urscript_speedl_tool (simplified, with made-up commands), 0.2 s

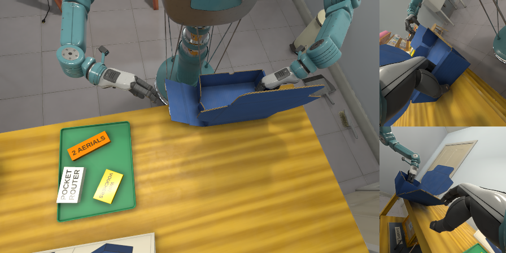R -68 549 282, 66 73 -17, 65 -67 -36, 60, tips 15 9 124, 21 84 125, 4 84 125. L 356 604 337, 8 97 -21, 98 -4 18, 7, tips 15 -39 122, 21 -60 124, 4 -60 123. Base. Camera 1449, 12 94 32, 99 -12 0

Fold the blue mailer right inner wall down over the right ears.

right: speedl(in_tool([0.026, -0.021, 0.159, -0.15, -0.17, -0.44]), a=5)
right: rq_move(96)
right: set_thumb([0.000, 0.000, 0.000])
right: set_index([0.000, 0.000, 0.000])
right: set_middle([0.000, 0.000, 0.000])
left: speedl(in_tool([0.000, 0.000, 0.000, 0.00, 0.00, 0.00]), a=5)
left: rq_move(255)
left: set_thumb([0.000, 0.000, 0.000])
left: set_index([0.000, 0.005, -0.003])
left: set_middle([0.000, 0.000, 0.000])
set_base([0.000, 0.000, 0.00])
